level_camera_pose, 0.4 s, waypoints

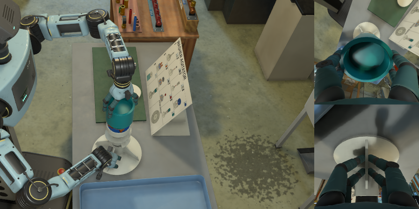R -32 1459 800, 15 88 45, -94 0 33, 1, tips 19 -8 130, 19 9 131, -19 8 131, -19 -9 131. L -6 1145 866, 0 100 0, 81 0 59, 101, tips 19 58 131, 19 -59 131, -19 -59 132, -19 59 132. Base. Camera 1516, 9 79 61, 99 -12 0
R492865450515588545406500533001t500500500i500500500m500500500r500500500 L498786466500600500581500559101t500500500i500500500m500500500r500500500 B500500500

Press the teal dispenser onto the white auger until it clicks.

R492865450515588545405500533000t500508497i500484492m500486493r500517491 L498796466500600500581500559086t499477503i501537502m501537502r501466503
